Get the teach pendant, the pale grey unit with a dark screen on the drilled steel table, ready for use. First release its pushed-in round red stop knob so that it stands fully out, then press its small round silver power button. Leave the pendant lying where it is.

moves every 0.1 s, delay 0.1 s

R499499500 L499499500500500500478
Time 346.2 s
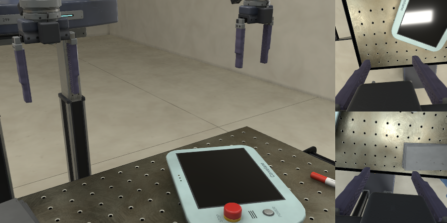C521 R444554417500600500417500444080e429492437 L554554480500600500417500444080e535492496

L497499492500497500500
L493499479500493500500
L489499463500488499500
L486499451500484499500
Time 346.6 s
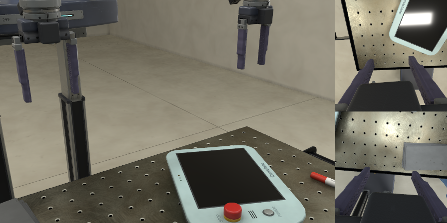C521 R444554417500600500417500444080e429492437 L552554472500600500423500437058e533492489

L485499445499481499500
L484499444499481499500
L484499445499481500500
L484499445499481500500
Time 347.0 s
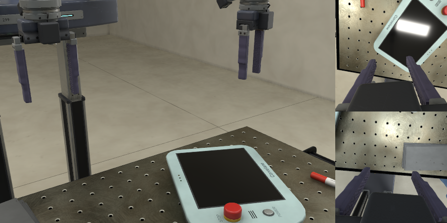C521 R444554417500600500417500444080e429492437 L546554449501600500442501418058e528492468

L484499445499481499500
L484499444499481499500
L484499444499481500500
L484499445499481500500
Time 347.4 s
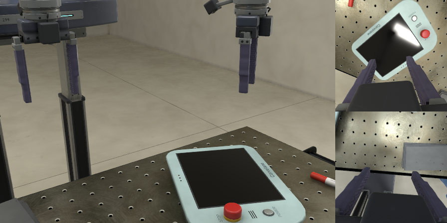C521 R444554417500600500417500444080e429492437 L540554426502600500467500406058e524492446

R500499501 L484499445499481499500
L484499445499481499500
L486499452499483500500
L489498462499487500500
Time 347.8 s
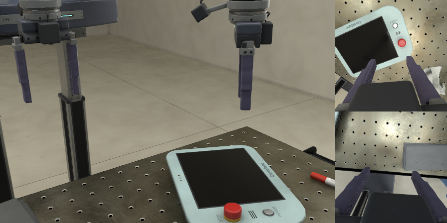C521 R444555417500600500417500444080e429492437 L534555403503600500493500400058e519492425

L493498478499492500500
hold
L499498500
hold
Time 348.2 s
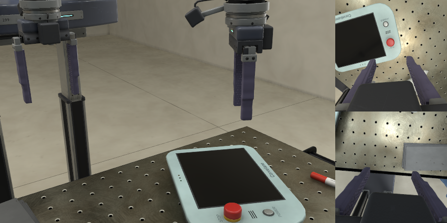C521 R444555417500600500417500444080e429492437 L532555397503600499500499400058e518492420

hold
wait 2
R499500501 L500500501
R499504501e500506500 L500504501e500506500
R500511501e500512500 L499511501e499512500
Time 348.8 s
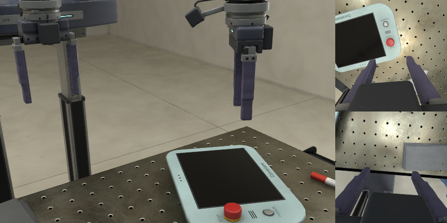C521 R444555417500600500417500444080e429492437 L532555397503600499500499400058e518492420

R500517501e500519500 L499517501e499519500
R500523501e500521500 L499523501e500521500
R499528501e500523500 L500527501e500523500
R499529501e500523500 L500529501e500523500
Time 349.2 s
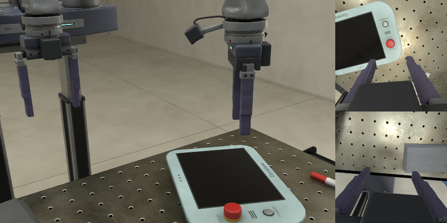C521 R444564417500600500417500444080e429501437 L532564397503600499500499400058e518501420

R499528501e500523500 L500528501e500523500
R500529501e500523500 L499528501e500523500
R500528501e500523500 L499528501e500523500
R500529501e500523500 L499529501e500523500
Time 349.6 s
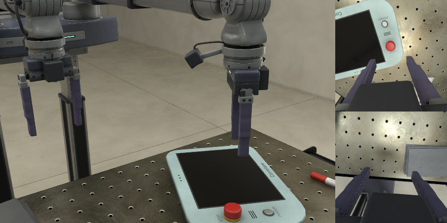C521 R444574417500600500417500444080e429511437 L532574397503600499500499400058e518511420

R499528501e500523500 L500528501e500523500
R499529501e500523500 L500528501e500523500
R499529501e500523500 L500529501e500523500
R500528500e500523500 L499528500e500523500
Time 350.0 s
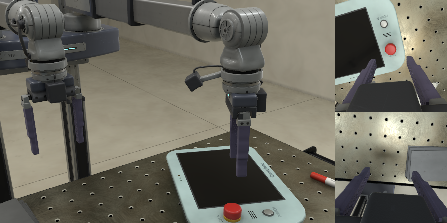C521 R444583417500600500417500444080e429519438 L532583397503600499500499400058e518519420

R500528500e500523500 L499528500e500523500
R500528501e500523500 L499528501e500523500
R499527501e500523501 L500527501e500523500
R499523501e500523500 L500523501e500523500
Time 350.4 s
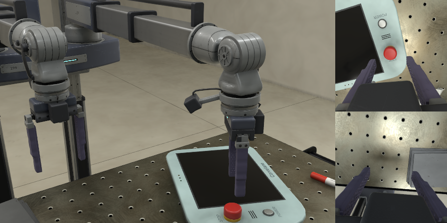C521 R444594417500600500417500444080e429531437 L532594397503600499500499400058e518531420

R499517501e500518500 L500517501e499518500
R500508501e500510500 L499508501e499510500
hold
hold
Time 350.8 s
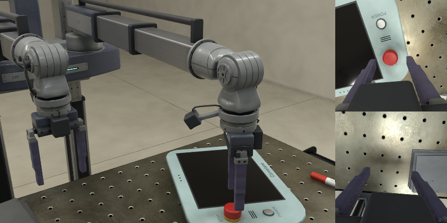C521 R444599417500600500417500444080e429536437 L532599397503600499500499400058e518536420

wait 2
R499500501 L500500501
R499505501e500506500 L500505501e500506500
R499512501e500514500 L500512501e500514500
R500519500e500519500 L500518500e500519500
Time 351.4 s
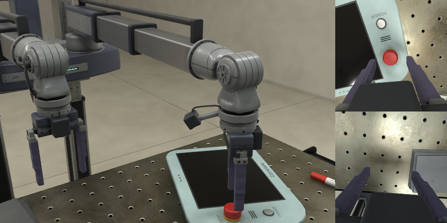C521 R444600417500600500417500444080e429539438 L532600397503600499500499400058e518539420

R500519500e500521500 L500519500e500521500
R500514500e500515500 L499514501e499515500
L499505501
hold
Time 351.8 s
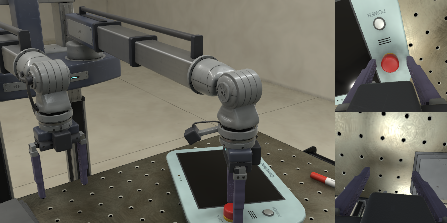C521 R444608417500600500417500444080e429545437 L532608397503600499500499400058e518545420

hold
hold
R499499501 L500499501500500500469
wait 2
R500499501
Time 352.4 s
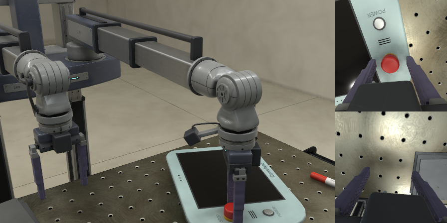C521 R444607417500600500417500444080e429545437 L532607397503600499500499400058e518545420

hold
hold
hold
hold
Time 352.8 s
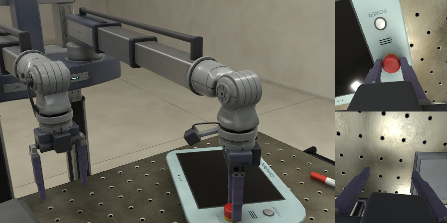C521 R444607417500600500417500444080e429545437 L532607398503600499500499400034e518545420

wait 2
L499498499500500500490
R499496501 L499496499
R499494501 L499494499
R499494501 L499494500
L499496500
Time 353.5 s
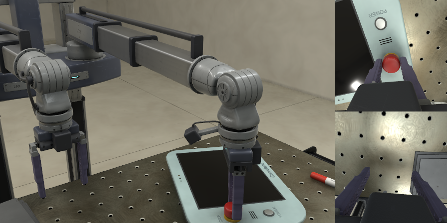C521 R444606417500600500417500444080e429543438 L532606398503600500500500400034e518543420

hold
hold
hold
hold
L499498501
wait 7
L499498501500500500522
hold
hold
hold
hold
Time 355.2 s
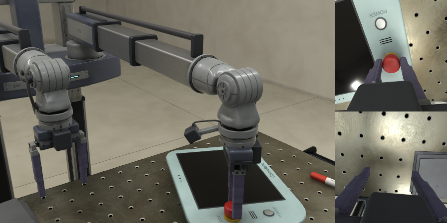C521 R444606417500600500417500444080e429543438 L532606398503600500500500400041e518543420

R500499500
R500499500
hold
L501498501
L508498501497500498500
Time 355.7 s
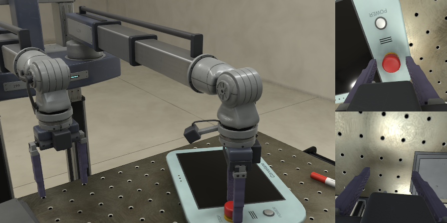C521 R444606417500600500417500444080e429543437 L532606398503600500500500400056e518543420

L518498502494500497460
L529497504492500496460
L537496504490500495460
L534496504491500495500
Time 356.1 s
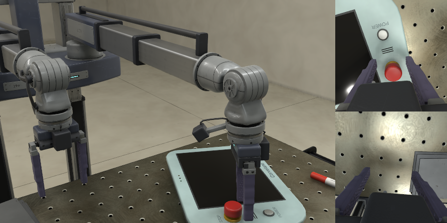C521 R444606417500600500417500444080e429543437 L541606398507599491500491400056e524543426

L527496504493500496460
L515497502496500498460
L506498501498500499465
hold
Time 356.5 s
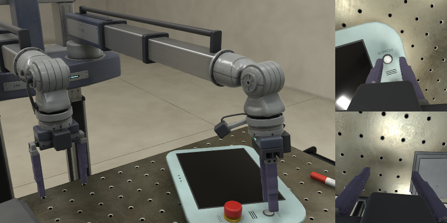C521 R444606417500600500417500444080e429543437 L551605399511598483499483401026e529543431

hold
hold
hold
hold
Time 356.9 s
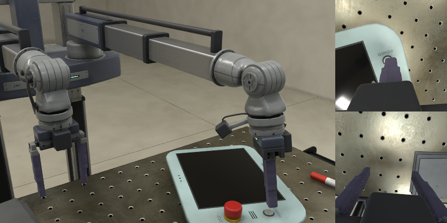C521 R444606417500600500417500444080e429543437 L551605399512598483499483401000e529543431

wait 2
R499500501 L499500501
R500501501 L499501501
R500502501 L499502501
R500502501 L500502500
R499503500 L500503500
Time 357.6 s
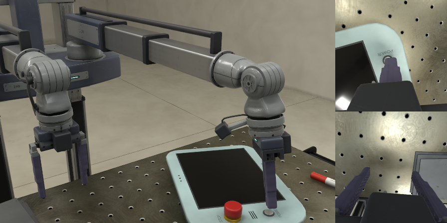C521 R444607417500600500417500444080e429545438 L551606399512598483499483401000e529545431

R499504500 L500503501
R499504501 L499504501
R500504501 L499503501
R500503501 L499503501
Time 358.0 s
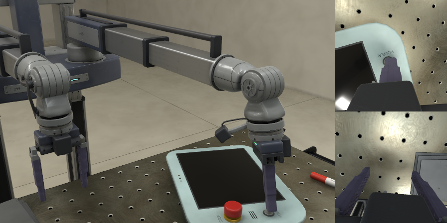C521 R444609417500600500417500444080e429546437 L551608399512598483499483401000e529546431

R500503500 L500503501
R499503501 L500503500
R499503501 L500502500
R500499501 L500499501
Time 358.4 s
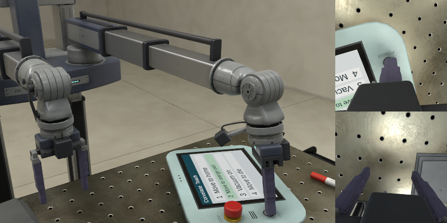C521 R444611417500600500417500444080e429548437 L551609399512598483499483401000e529548431

hold
hold
hold
hold
hold
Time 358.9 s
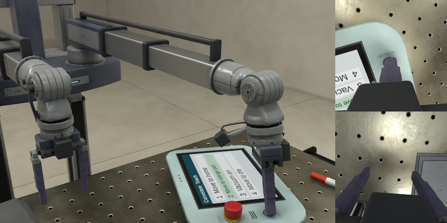C521 R444611417500600500417500444080e429548438 L551609399512598483499483401000e529548431

R499496500 L500496500
R499490500e500492500 L500490500e500492500
R500482500e500483500 L500482501e500483500
R500475501e500479500 L499475501e499479501
R499469501e500477500 L499469501e498477503
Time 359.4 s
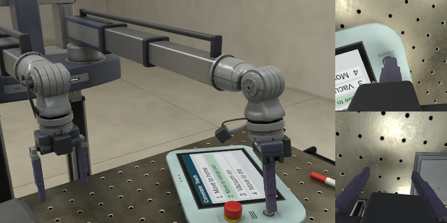C521 R444606417500600500417500444080e429542437 L551605399512598483499483401000e529542431

R499469501e500477500 L499468501e498477502
R500469501e500477500 L499469501e499477501
R500469501e500477500 L500470500e500477500
R500469501e500477500 L500469500e500477500
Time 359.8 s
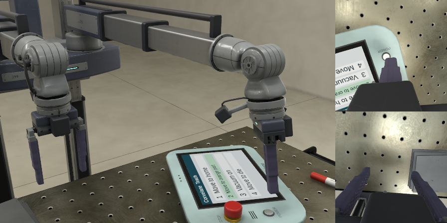C521 R444596417500600500417500444080e429532437 L551595400513598482499482402000e529532432

R499470500e500477500 L499470501e500477500
R499474500e500477500 L499475501e501477498
R499483501e500484500 L499483501e502484497
hold
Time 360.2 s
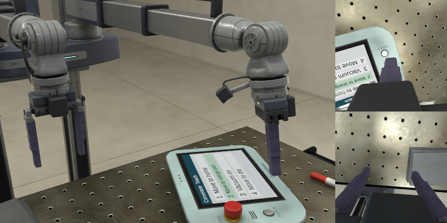C521 R444586417500600500417500444080e429523437 L551585399512598483499483402000e529523431

hold
L500499500
hold
hold
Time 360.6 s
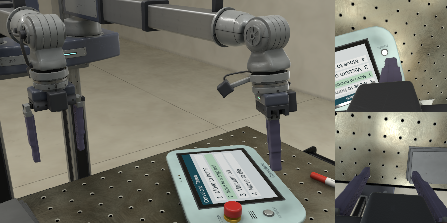C521 R444586417500600500417500444080e429523438 L551585399512598483499483401000e529523431

L499498501500500500540
L499498501500500500540
L499498501500500500540
L500498501500500500540
L500498501500500500540
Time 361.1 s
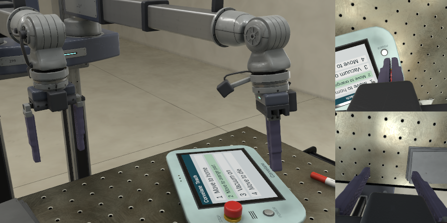C521 R444586417500600500417500444080e429523438 L551585399512598483499483401011e529523431

L500498501500500500540
L499498501500500500540
L499498501500500500540
L499498500500500500540
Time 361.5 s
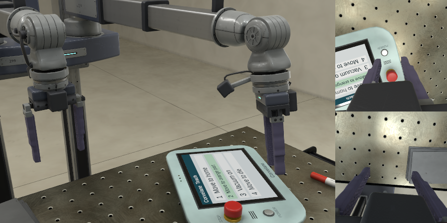C521 R444586417500600500417500444080e429523438 L551585400512598483499483401047e529523431

L499498500500500500533
hold
hold
L500498501
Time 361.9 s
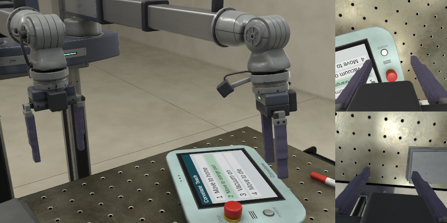C521 R444586417500600500417500444080e429523438 L551585399512598483499483401080e529523431

hold
hold
hold
hold
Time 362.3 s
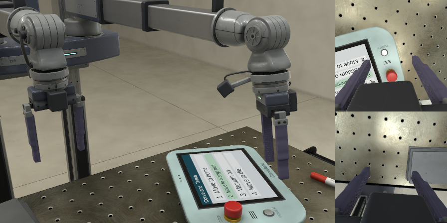C521 R444586417500600500417500444080e429523438 L551585399512598483499483401080e529523431

hold
hold
hold
hold
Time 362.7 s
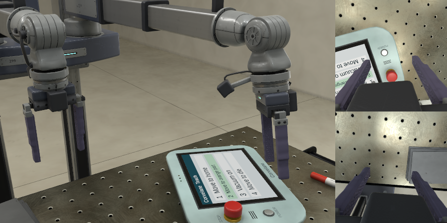C521 R444586417500600500417500444080e429523438 L551585399512598483499483401080e529523431

done
